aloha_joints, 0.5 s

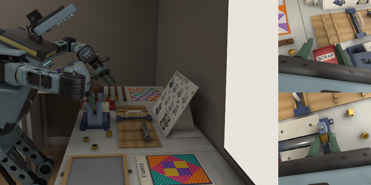R joints 110 35 -88 136 -121 98 98, 416 -115 130, 44 -2 -90, -1 -100 2, 23. L joints 142 68 -123 131 55 -43 -127, 512 242 170, 63 -31 -71, -44 -90 -1, 61. Torso joints 407. Base. Camera 491 -1409 554, 12 96 -26, 99 -12 2
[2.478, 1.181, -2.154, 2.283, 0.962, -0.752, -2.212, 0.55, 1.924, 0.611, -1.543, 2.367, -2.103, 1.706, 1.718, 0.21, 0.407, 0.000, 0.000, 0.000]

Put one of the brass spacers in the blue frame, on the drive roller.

[2.478, 1.180, -2.154, 2.282, 0.962, -0.751, -2.212, 0.55, 1.886, 0.613, -1.574, 2.361, -2.162, 1.687, 1.720, 0.00, 0.407, 0.000, 0.000, 0.000]
